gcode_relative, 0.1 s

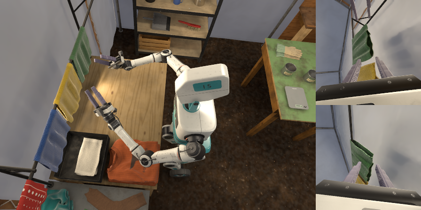R 639 -363 1186, 66 33 67, 72 -5 -69, 56. L 663 -116 1192, 52 -62 58, 72 -5 -70, 56. Base. Camera 327 543 2304, -6 -45 -89, -100 1 6

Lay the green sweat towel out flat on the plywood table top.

T1 G91 G1 X0.9 Y-0.3 Z1.0
T2 G91 G1 X0.5 Y-3.5 Z2.3
